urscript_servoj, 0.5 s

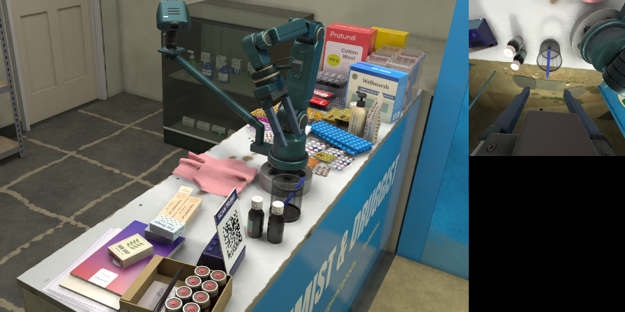R joints 7 -18 110 28 92 83, 142 58 1123, 0 48 -88, -100 0 0, 70. Camera 1157 482 1627, -77 -44 -46, -51 86 4
servoj([0.1262, -0.3077, 1.9112, 0.4971, 1.6010, 1.4449])
rq_move(31)

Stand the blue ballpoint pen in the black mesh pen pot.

halt
